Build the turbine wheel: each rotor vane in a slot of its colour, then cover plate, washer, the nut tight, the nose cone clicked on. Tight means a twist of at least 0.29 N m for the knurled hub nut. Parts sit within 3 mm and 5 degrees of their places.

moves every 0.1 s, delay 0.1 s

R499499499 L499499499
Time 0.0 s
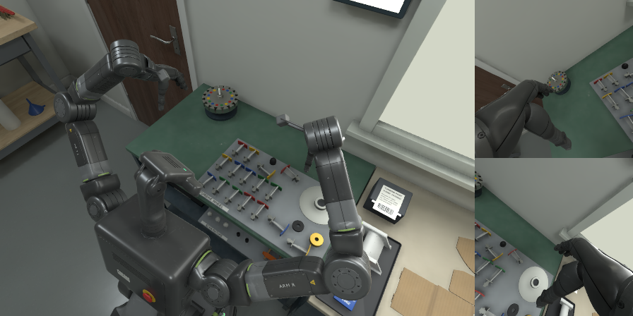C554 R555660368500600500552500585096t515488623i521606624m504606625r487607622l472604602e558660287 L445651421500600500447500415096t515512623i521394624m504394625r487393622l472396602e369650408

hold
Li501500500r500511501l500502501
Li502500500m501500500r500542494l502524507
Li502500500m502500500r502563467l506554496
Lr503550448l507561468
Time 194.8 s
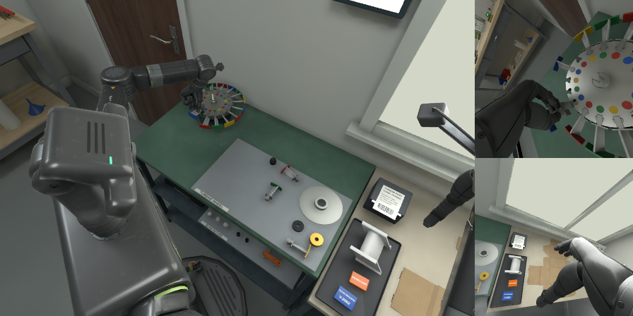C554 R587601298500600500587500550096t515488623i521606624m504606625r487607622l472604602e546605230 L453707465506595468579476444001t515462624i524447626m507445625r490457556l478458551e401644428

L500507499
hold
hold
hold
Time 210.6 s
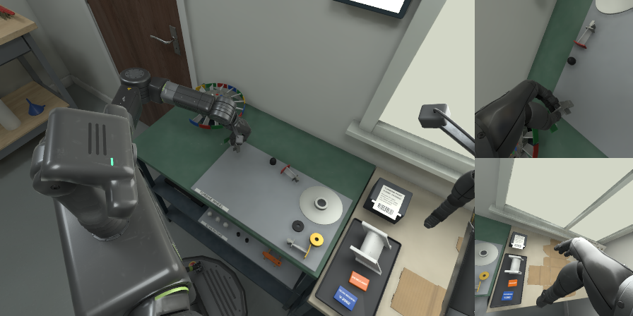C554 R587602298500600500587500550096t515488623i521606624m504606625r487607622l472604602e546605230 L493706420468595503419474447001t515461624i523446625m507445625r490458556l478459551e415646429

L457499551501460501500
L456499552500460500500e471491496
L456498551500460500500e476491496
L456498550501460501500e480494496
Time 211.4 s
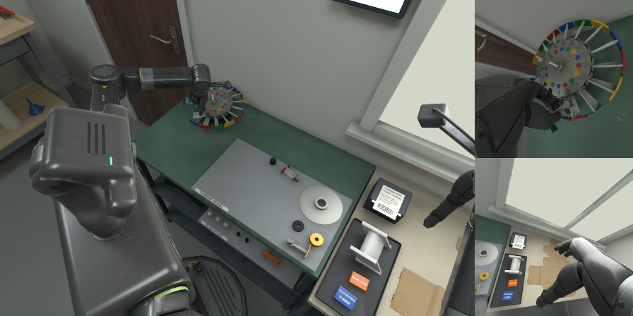C554 R587602298500600500587500550096t515488623i521606624m504606625r487607622l472604602e546605230 L456706462485594471518474405001t515461624i523446625m507445625r490458556l478459551e394641426

L472499531500475501500
L483501518501485500500
L492504508501493500500
L498507501
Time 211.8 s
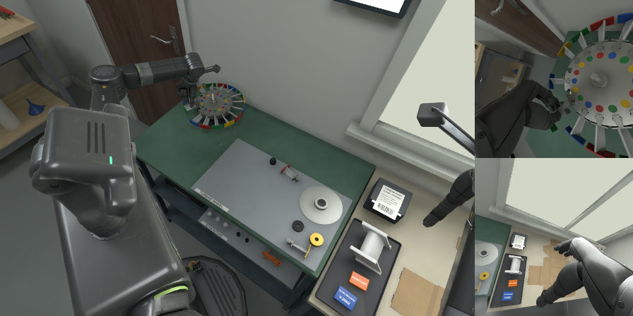C554 R587601299500600500587500550096t515488623i521606624m504606625r487607622l472604602e546605230 L446707474495594467547473416001t515461624i523446625m507445625r490458556l478459551e394641426

L500509499
L500506498
Lt500486495m499508496r500499500
L500498499
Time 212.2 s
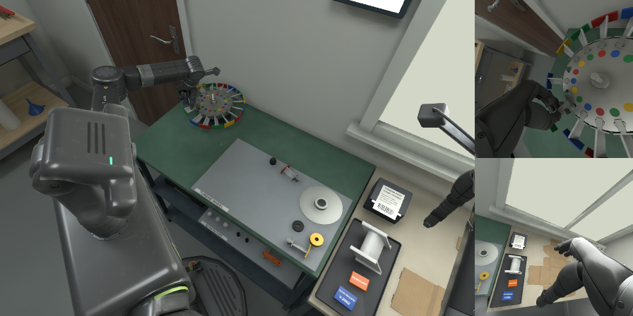C554 R587601298500600500587500550096t515488623i521606624m504606625r487607622l472604602e546605230 L445710474495594467548474416001t515461624i523446625m507445625r490458556l478459551e394642426

hold
hold
L500499499
L500500499499500500500
L500502498
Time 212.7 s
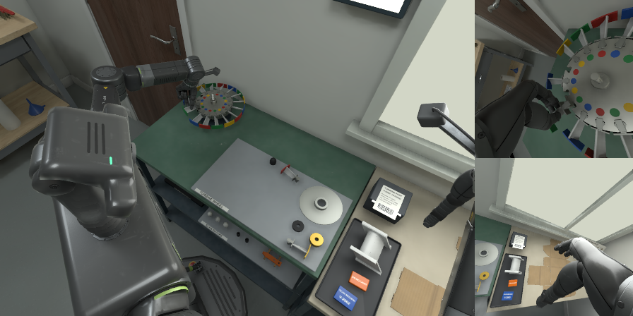C554 R587601298500600500587500550096t515488623i521606624m504606625r487607622l472604602e546605230 L445710474495594467548474416001t515461624i523446625m506445625r490457556l478459551e394642426

L500502498
hold
L499500499
L500500499
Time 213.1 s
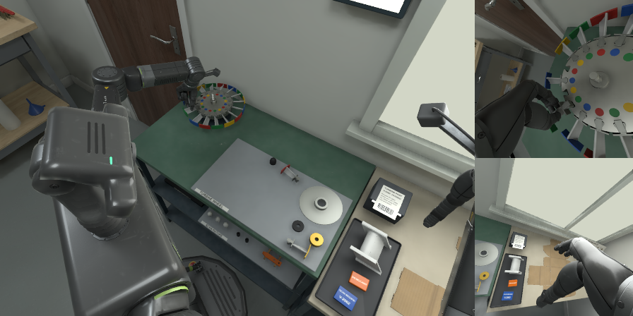C554 R587601298500600500587500550096t515488623i521606624m504606625r487607622l472604602e546605230 L445712474495594466548473416001t515461624i523446625m506445625r490457556l478459551e395643426

L500500499
L501501499
L501501499
Li499506498
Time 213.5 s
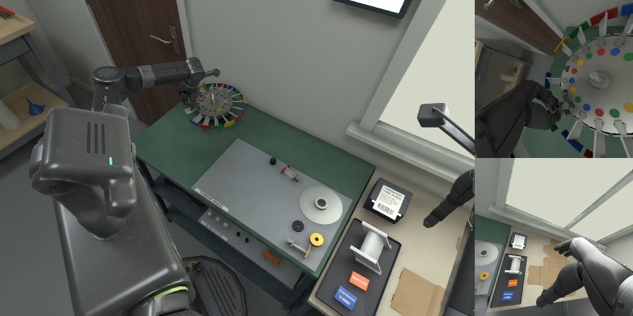C554 R587601298500600500587500550096t515488623i521606624m504606625r487607622l472604602e546605230 L445712474495594466548473416001t514461624i523446625m506445625r490457556l478459551e395643426

L500499499
hold
hold
L500496499
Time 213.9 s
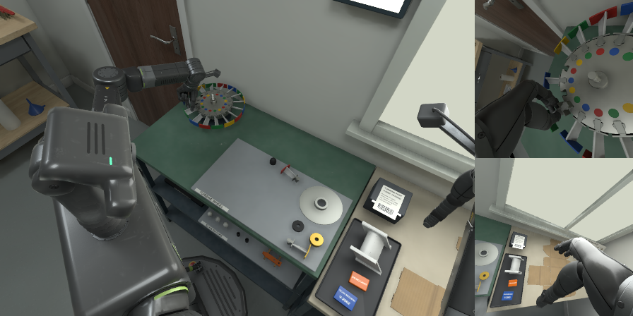C554 R587601298500600500587500550096t515488623i521606624m504606625r487607622l472604602e546605230 L446713474495594466548473416001t514461624i524447625m506445625r490457556l478459551e395643426

L500493499
L499493499
hold
hold
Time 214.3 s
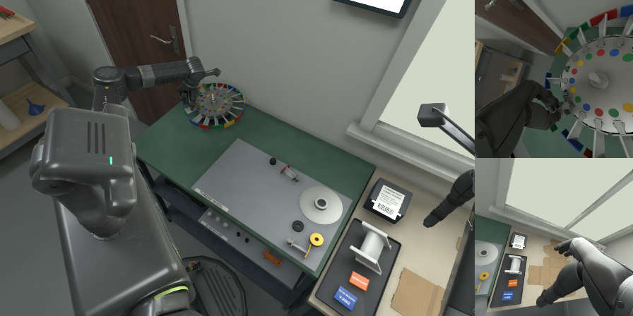C554 R587601298500600500587500550096t515488623i521606624m504606625r487607622l472604602e546605230 L446711474494594466548473416001t514461624i524446625m506445625r490457556l478459551e395643426

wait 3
L501498498
L502498497
hold
hold
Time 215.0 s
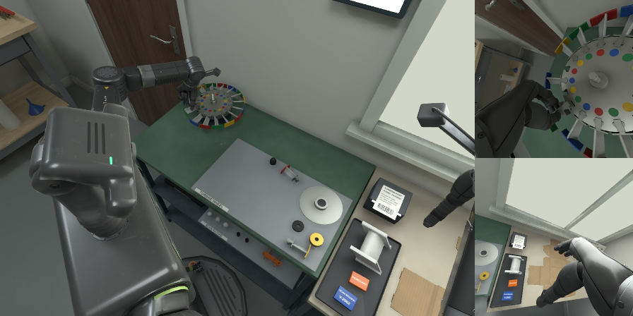C554 R587601298500600500587500550096t515488623i521606624m504606625r487607622l472604602e546605230 L446711474495594466548473416001t514461624i524446625m506445625r490457556l478459551e395643426

Lt502486495
L499498499
L499498500497499501500
L499498500495498502500
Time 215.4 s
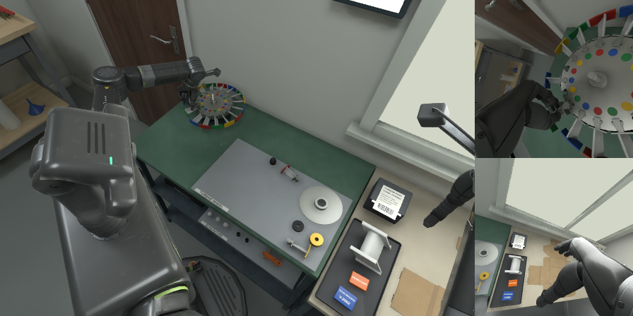C554 R587601298500600500587500550096t515488623i521606624m504606625r487607622l472604602e546605230 L446711474494594466548473416001t515461624i524446625m506445625r490457556l478459551e395643426

L500499499
L500500499499500501500
L500500498
L500500498
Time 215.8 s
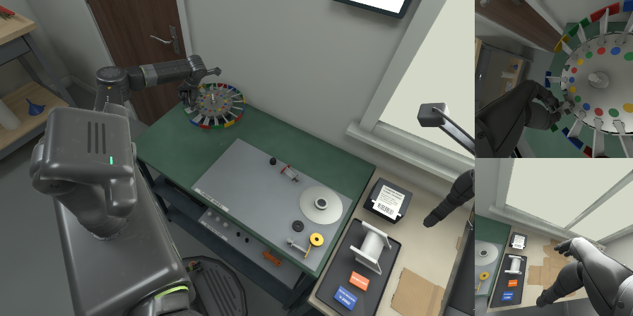C554 R587601298500600500587500550096t515488623i521606624m504606625r487607622l472604602e546605230 L446711474493592462550470419001t515461624i524446625m506445625r490457556l478459551e397643427

L500500499
L500500499
L500501499
L500501499
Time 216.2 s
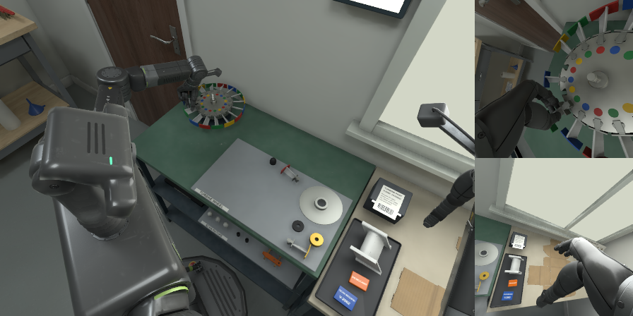C554 R587601298500600500587500550096t515488623i521606624m504606625r487607622l472604602e546605230 L446712474493592462550470419001t515461624i524446625m506445625r490457556l478459551e398644427

hold
hold
hold
L500500499
L500503499
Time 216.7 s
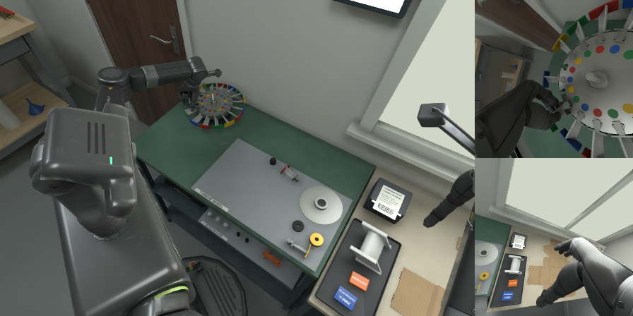C554 R587601298500600500587500550096t515488623i521606624m504606625r487607622l472604602e546605230 L446713474493592462550470419001t515461624i524446625m506445625r490457556l478459551e398644427

L500506499
L500506499
L501505499501501499500
L501504498t501489496i499505498m500506497
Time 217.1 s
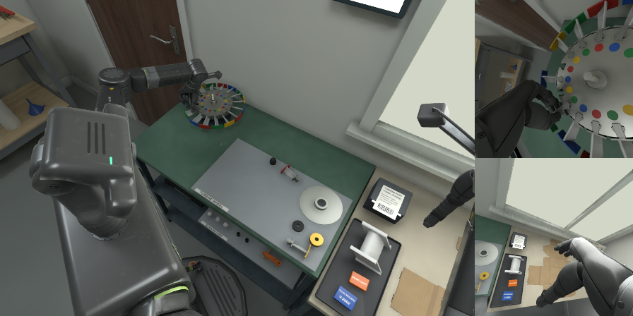C554 R587601298500600500587500550096t515488623i521606624m504606625r487607622l472604602e546605230 L446716474493592462550470419001t515461624i524446625m506445625r490457556l478459551e399645427

L500502498t500496499i500502499m500502499
L500500499500501500500t500501500i500499500m500499500
Lt500501500m500499500
L500498499500499500500t500502500i500498500m500498500
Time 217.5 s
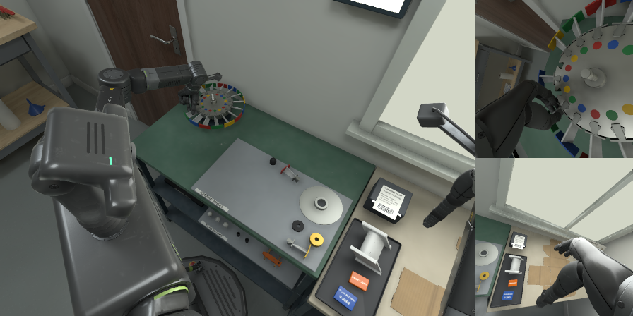C554 R587601298500600500587500550096t515488623i521606624m504606625r487607622l472604602e546605230 L446717474493592462548470418003t515463624i524445625m506444625r490457556l478459551e398645427

L500498499t500502500i500497500m500498500
Lt500505500i500494500m500495500r500501501l500501501
Lr500502504l501503503
Ll500501504
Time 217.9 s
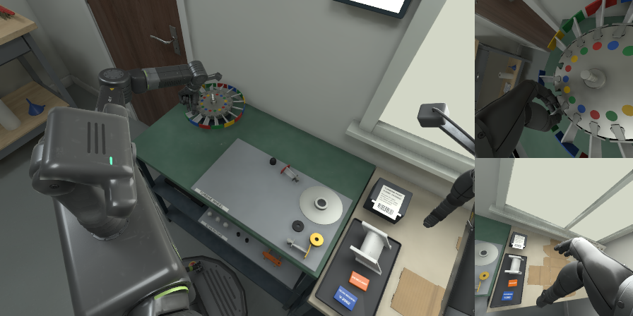C554 R587601298500600500587500550096t515488623i521606624m504606625r487607622l472604602e546605230 L446717474493592462549470418009t514466624i524442626m506441625r490457556l478459551e398645427

L500498499r500501507l500501503
L500492499t501500500l500499504
L500486499r500500504
L500480498r500500502l500499503
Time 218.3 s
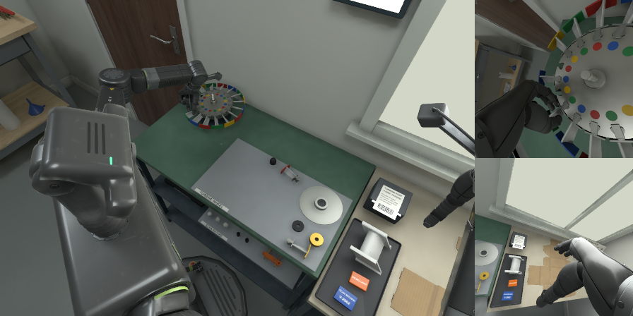C554 R587601298500600500587500550096t515488623i521606624m504606625r487607622l472604602e546605230 L446716474493592462549470418015t515468624i524438626m506438625r490460563l478461556e398645427

L501477497500502500500r500500502
L505482490500507500500
L511490482500513500500l501501501
L521496468500524500500
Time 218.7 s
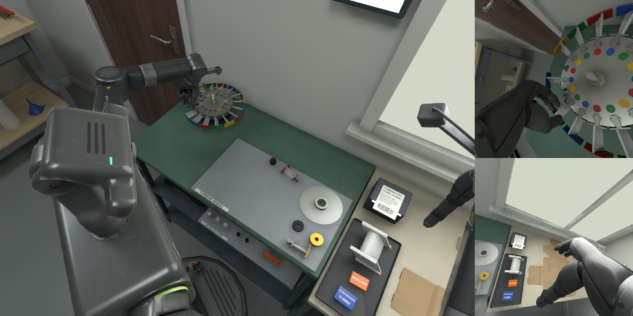C554 R587601298500600500587500550096t515488623i521606624m504606625r487607622l472604602e546605230 L447709472492592463545470416015t515468624i524438626m506438625r490459566l478460558e396643426

L529498456500534500500e494494499
L535498447501540500500
L537498444500542499500
L538499442500544499500
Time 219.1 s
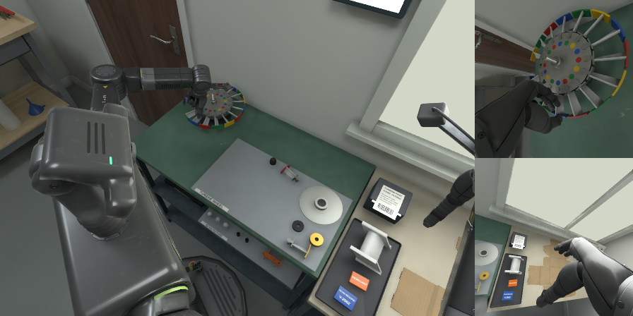C554 R587601298500600500587500550096t515488623i521606624m504606625r487607622l472604602e546605230 L458708456476593471504471404015t515468624i524438626m506438625r490460566l479461559e395641426

L537499442500544499500
L537499442500544499500
L537499442499544499500
L536499441499544500500
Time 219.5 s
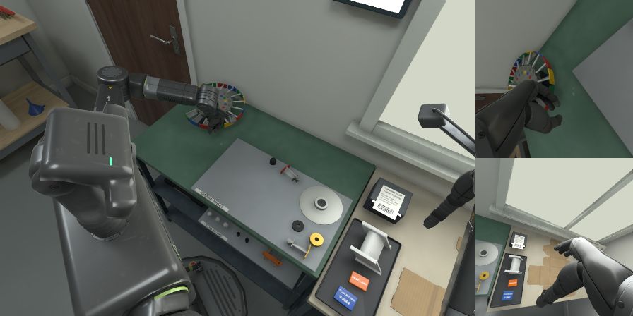C554 R587601298500600500587500550096t515488623i521606624m504606625r487607622l472604602e546605230 L474708433464593491445472421015t515468624i524438626m506438625r490460566l479461559e399643427

L535500442499544500500e529505504
L535500443499544499500e532504503
L535499442499544499500
L534499442499544499500
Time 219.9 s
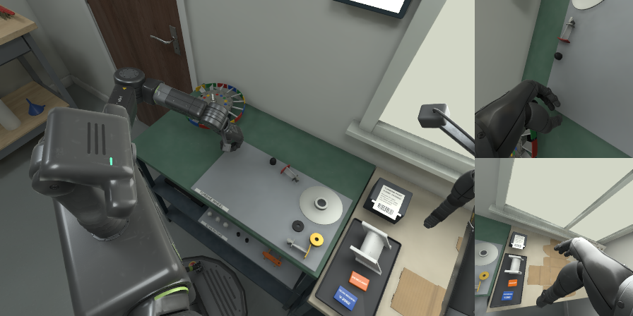C554 R587602298500600500587500550096t515488623i521606624m504606625r487607622l472604602e546605230 L490708409466593514408471472015t515468624i524438626m506438625r490460566l479461559e412646429

L533499443499544499500
L534499443499544499500
L533499445499543499500e547502491
L533499444499544500500
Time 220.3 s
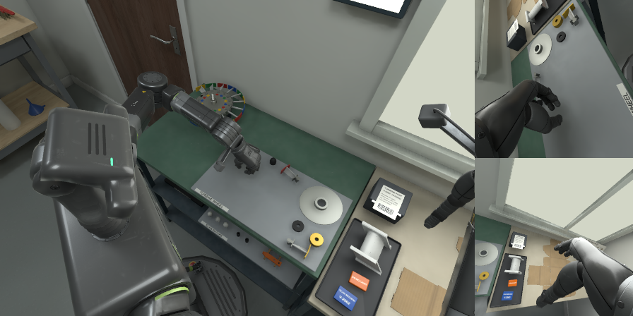C554 R587602298500600500587500550096t515488623i521606624m504606625r487607622l472604602e546605230 L505708386482593531410472533015t515468624i524438626m506438625r490460566l479461559e431650427

L533499445499545500500
L533499445498545500500
L533499446498544500500
L533498446499544500500
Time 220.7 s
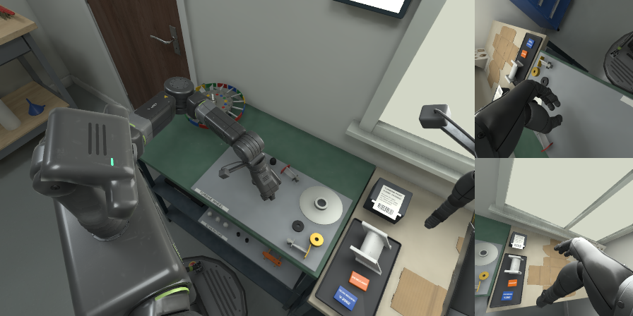C554 R587602298500600500587500550096t515488623i521606624m504606625r487607622l472604602e546605230 L521708363504594534449472582015t515468624i524438626m506438625r490460566l479461559e453651420

L534500446499545499500
L533506447499544499500
L532514449499543500500
L528521456499538500500e538512447
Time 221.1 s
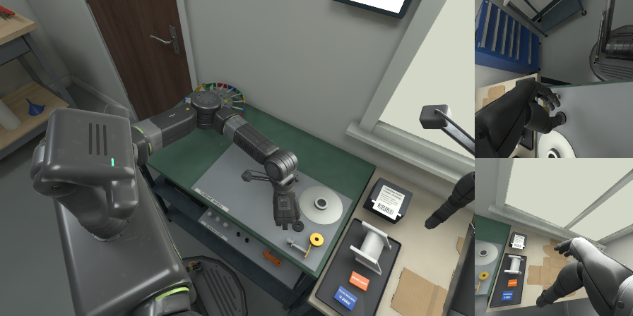C554 R587602298500600500587500550096t515488623i521606624m504606625r487607622l472604602e546605230 L536709339523594524508473596015t515468624i524438626m506438625r490460566l479461559e475653404

L522526465499531500500e528512452
L514523478500520499500
L506517489500510499500
L501508498500504499500
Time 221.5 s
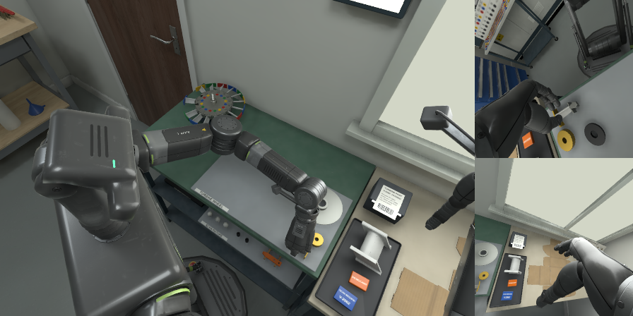C554 R588602298500600500587500550096t515488623i521606624m504606625r487607622l472604602e546605230 L547719323530595511550475583015t515468624i524438626m506438625r490460566l479461559e488658384

L499502500
hold
hold
hold
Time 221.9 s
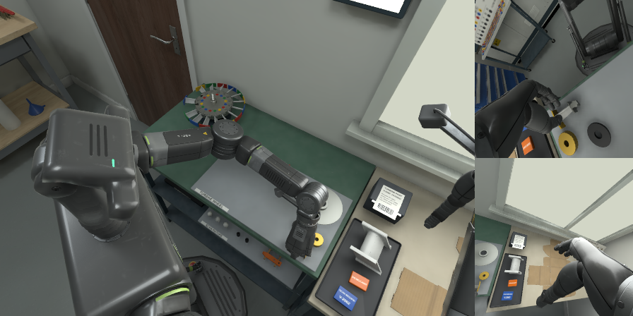C554 R587602298500600500587500550096t515488623i521606624m504606625r487607622l472604602e546605230 L548721322531595510553474581015t515468624i524438626m506438625r490460566l479461559e488659382

hold
L498499502
hold
L498499502
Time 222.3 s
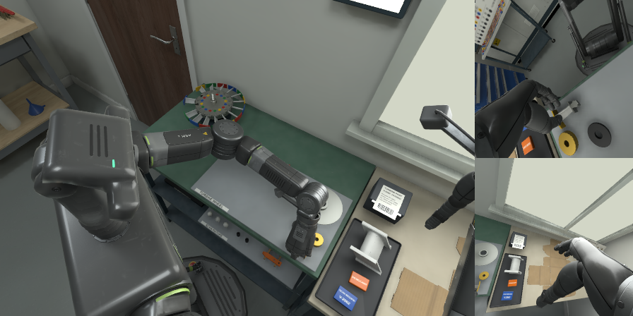C554 R587602298500600500587500550096t515488623i521606624m504606625r487607622l472604602e546605230 L548721323531595510553474581015t515468624i524438626m506438625r490460566l479461559e488659382

hold
hold
hold
L499505500
L500510501
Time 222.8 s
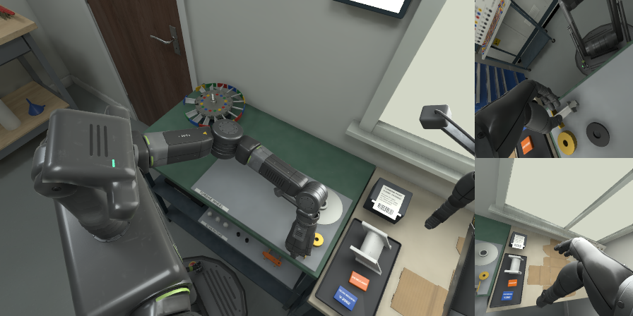C554 R587602298500600500587500550096t515488623i521606624m504606625r487607622l472604602e546605230 L547721323531595510553474581015t515468624i524438626m506438625r490460566l479461559e488660383

L500514501
L499515500
L499512500
L499508501t500497500i500504500m500503500
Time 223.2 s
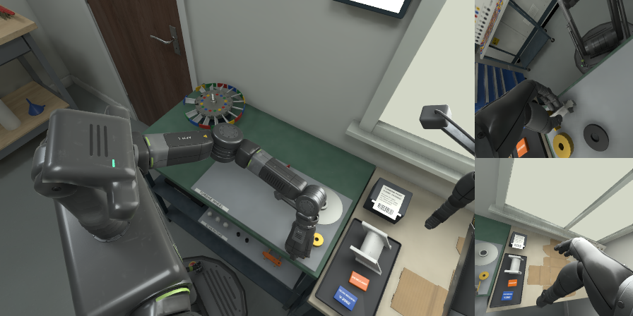C554 R587602298500600500587500550096t515488623i521606624m504606625r487607622l472604602e546605230 L548727323531595510553474581015t515468624i524438626m506438625r490460566l479461559e488663381

Lt500495500i500506500m500505500
L498500500500501500500t500495500i500506500m500505500
Lt500495500i500506500m500505500
L499499500500499500500t500495500i500506500m500505500
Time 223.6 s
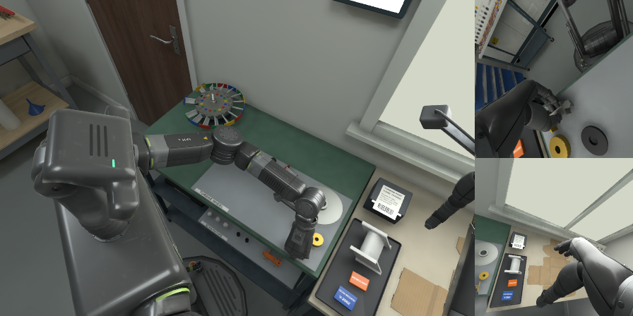C554 R587602298500600500587500550096t515488623i521606624m504606625r487607622l472604602e546605230 L548730323531595510553474581006t515464625i524443626m506442625r490460566l479461559e488664380

Lt499500500i500502500m500505500
L499499501t500495498i499504498m500502499
Lt501488496i498506497m499503497r500500497l500500499
Lt502482493i498508496m499505496l500500497
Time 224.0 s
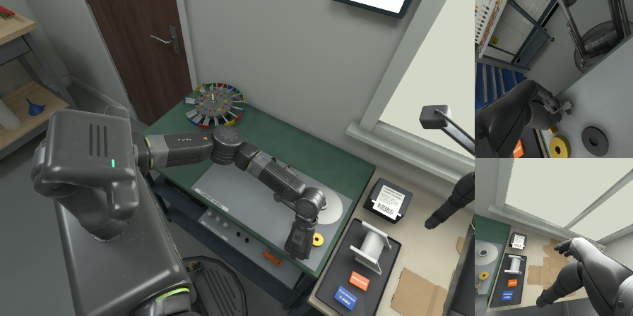C554 R587602298500600500587500550096t515488623i521606624m504606625r487607622l472604602e546605230 L548730323531595510552474581003t515464625i524446626m507446626r490460566l479461559e488664380

Lm499507497r500500497l501500497
Li498509497m500507497r500500497
L498497500r500500497l501499498
L498491500r500500497l500500498
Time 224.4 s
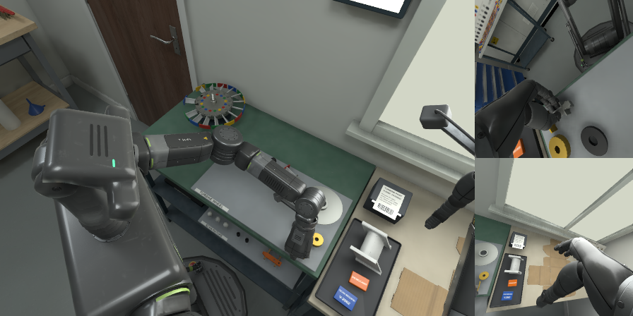C554 R587602298500600500587500550096t515488623i521606624m504606625r487607622l472604602e546605230 L548730323531595510552474581001t515461624i525446626m506445625r490460563l479461556e488664380

L499483501r500500497l500500498
L497472504500498499500l500500498e500484510
L493464509500494499500r500499497l500499498e497480519
L485460521500485500500e488479533
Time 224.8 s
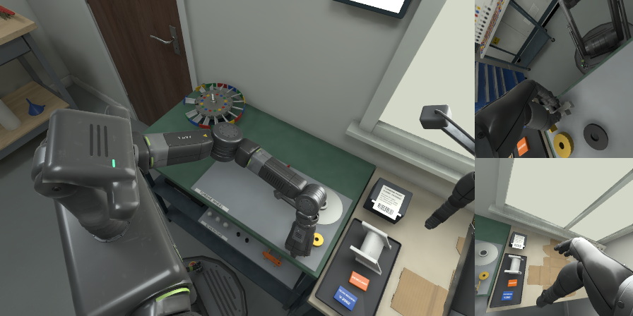C554 R587602298500600500587500550096t515488623i521606624m504606625r487607622l472604602e546605230 L547724324531594510552474582001t515462624i525447626m507445625r490460559l479460554e488661383

L477462533500477501500e477480545
L471469544500470500500r500499499l500499499
L467478551500465500500
L465488554499462500500
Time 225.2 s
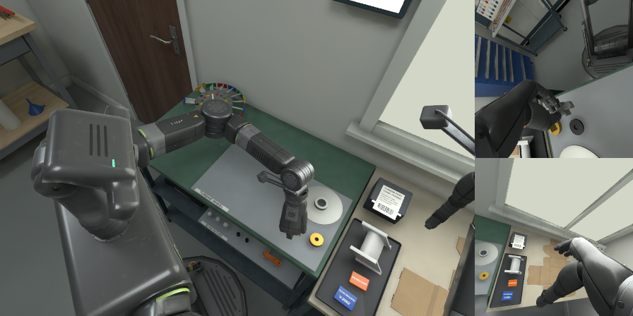C554 R587602298500600500587500550096t515488623i521606624m504606625r487607622l472604602e546605230 L539709336527594520524474593001t515462624i525447626m507445625r490459557l478459552e478652400

L465495553499462500500m499508496r499499499
L465499554500461501500
L466499554500461501500e444492531
L465499554500462500500
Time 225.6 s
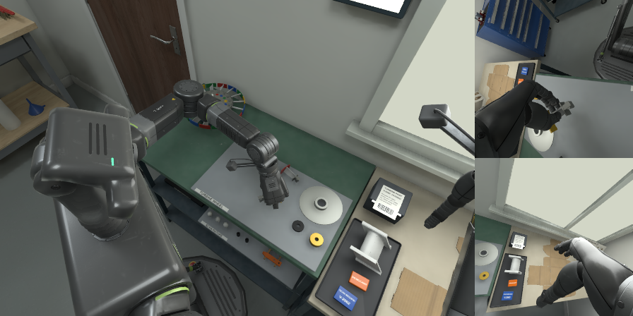C554 R587602298500600500587500550096t515488623i521606624m504606625r487607622l472604602e546605230 L524706360513594530471474592001t515462624i525447626m507445625r490458556l478458551e455650419

L465499555500462500500
L466500555500462501500
L466499556500462501500
L466498556500462500500
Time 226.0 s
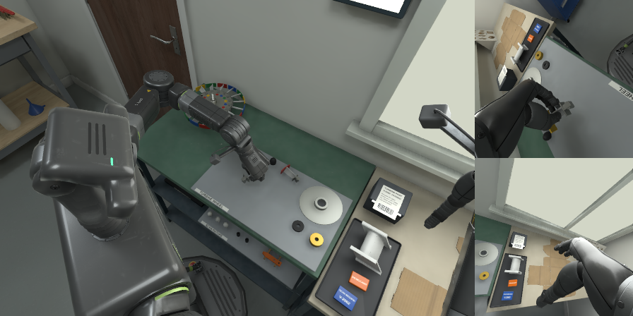C554 R587602298500600500587500550096t515488623i521606624m504606625r487607622l472604602e546605230 L508706383494595532426475563001t515462624i525447626m507445625r490458556l478458551e431647428

L465499555501462500500
L466499555501462501500
L465499556500461501500
L466498556500462500500
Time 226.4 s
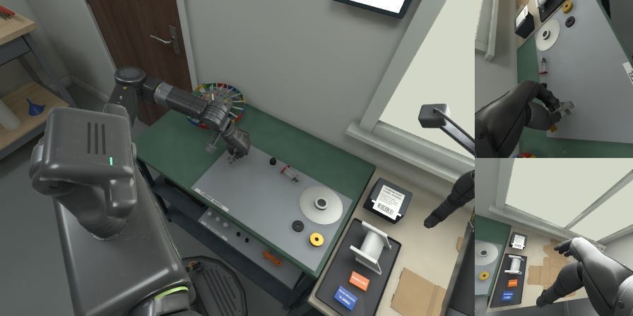C554 R587602298500600500587500550096t515488623i521606624m504606625r487607622l472604602e546605230 L493706407478595524404474513001t515462624i525447626m507445625r490458556l478458551e409645429

L465499556501462500500t503484494
L465499557501462500500
L465498556500463500500
L465498556500463501500
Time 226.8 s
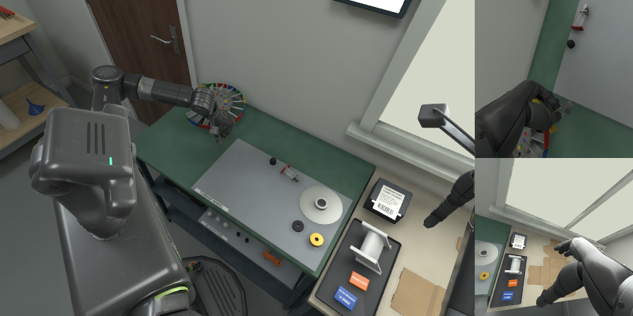C554 R587601298500600500587500550096t515488623i521606624m504606625r487607622l472604602e546605230 L478706430469595508412475460001t515462624i525447626m507445625r490458556l478458551e394642426

L465498556501462501500
L464499556501462501500
L464499556501463500500
L464499555500463500500
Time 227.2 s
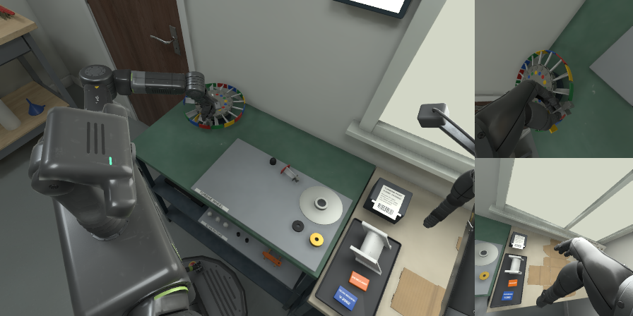C554 R587601298500600500587500550096t515488623i521606624m504606625r487607622l472604602e546605230 L462706454469594490447474419001t515462624i525447626m507445625r490458556l478458551e387640424

L465498553500463500500
L469498548501467501500e510499505
L475499539501473501500
L484500526501482500500
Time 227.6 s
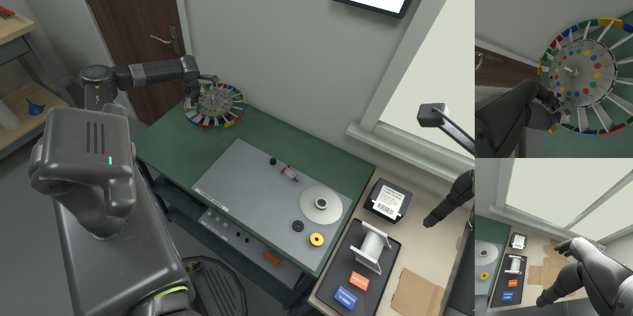C554 R587601298500600500587500550096t515488623i521606624m504606625r487607622l472604602e546605230 L447706476478594475496473404001t515462624i525447626m507445625r490458556l478458551e389640424

L491505513501490500500
L497508505
L499509500
L501505499
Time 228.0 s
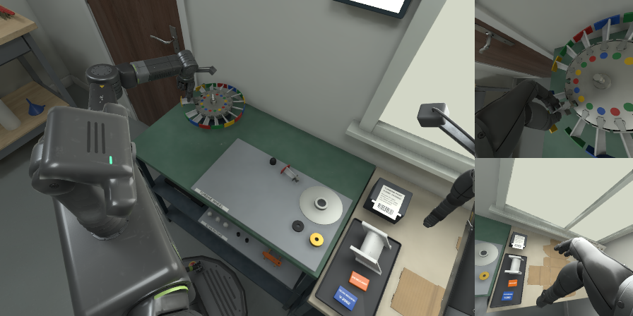C554 R587601298500600500587500550096t515488623i521606624m504606625r487607622l472604602e546605230 L442708484483595472514474404001t515462624i525447626m507445625r490458556l478458551e392640425

hold
hold
L500498498
hold
L499499499500499501500
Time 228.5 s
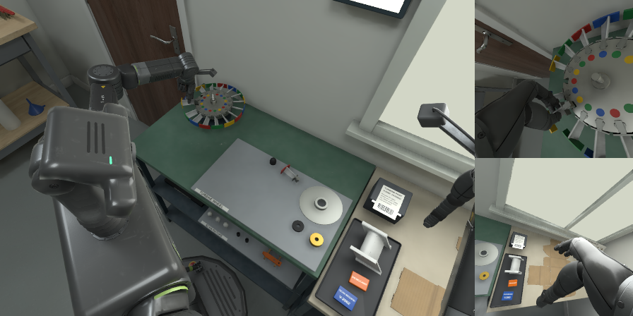C554 R587601298500600500587500550096t515488623i521606624m504606625r487607622l472604602e546605230 L442710484483595473513475404001t516462624i525447626m507445625r490458556l478458551e392641425

L499500499
L500501499
L500502499501499500500
L500501499i497509496
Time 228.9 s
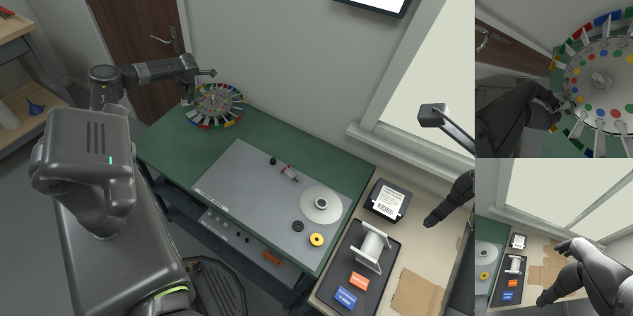C554 R587601298500600500587500550096t515488623i521606624m504606625r487607622l472604602e546605230 L442711484482594472514475404001t516462624i525447626m507445625r490458556l478458551e393641426

L500500499500500500500
L500500499
L500500499
L501500499
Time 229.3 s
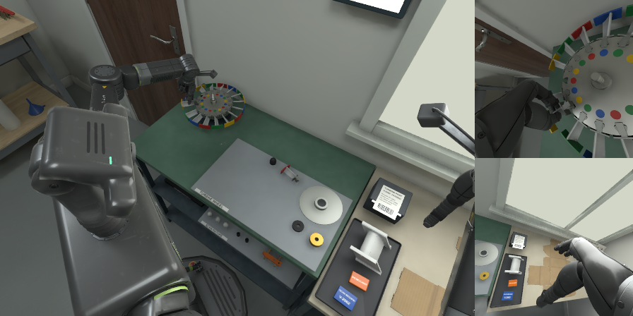C554 R587601298500600500587500550096t515488623i521606624m504606625r487607622l472604602e546605230 L442712484483595472515475404001t515462624i524447625m507445625r490458556l478458551e393641426

L501501499
hold
hold
hold
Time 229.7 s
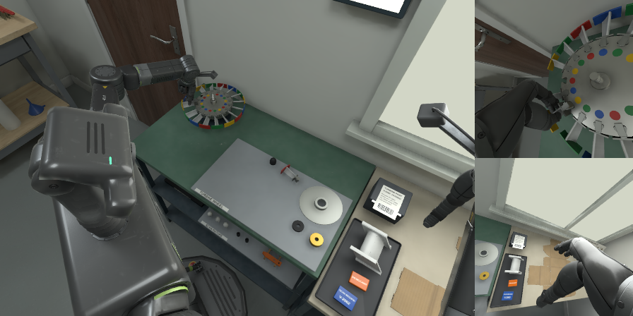C554 R587601298500600500587500550096t515488623i521606624m504606625r487607622l472604602e546605230 L443713484483595472515475404001t515462624i524448625m507445625r490458556l478458551e394642426

hold
L500498498
L501498497
hold
hold
